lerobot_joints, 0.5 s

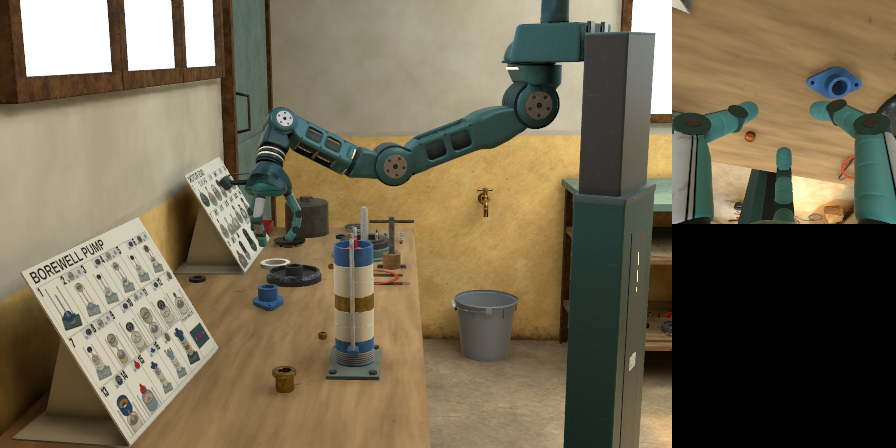R joints -43 63 55 35 -96 128, 477 451 187, 0 0 -100, 27 -96 0, 62, tips 0 -39 152, 34 20 152, -34 20 152. Torso joints 597. Base. Camera -642 1793 565, 56 -80 -20, -82 -57 -2
{"j1.pos": -42.6, "j2.pos": 62.7, "j3.pos": 55.4, "j4.pos": 35.1, "j5.pos": -96.1, "j6.pos": 128.1, "grip.pos": 42, "thumb_x.pos": 0.0, "thumb_y.pos": -39.2, "thumb_z.pos": 152.2, "index_x.pos": 34.1, "index_y.pos": 19.7, "index_z.pos": 152.2, "middle_x.pos": -34.2, "middle_y.pos": 19.8, "middle_z.pos": 152.3, "t1.pos": 597.4, "forward.pos": 0.0, "left.pos": 0.0, "turn_left.pos": 0.0}

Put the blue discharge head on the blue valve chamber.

{"j1.pos": -33.9, "j2.pos": 57.4, "j3.pos": 52.2, "j4.pos": 33.5, "j5.pos": -86.9, "j6.pos": 125.8, "grip.pos": 42, "thumb_x.pos": 0.0, "thumb_y.pos": -39.2, "thumb_z.pos": 152.1, "index_x.pos": 34.3, "index_y.pos": 19.5, "index_z.pos": 152.2, "middle_x.pos": -34.2, "middle_y.pos": 20.1, "middle_z.pos": 152.2, "t1.pos": 597.4, "forward.pos": 0.0, "left.pos": 0.0, "turn_left.pos": 0.0}
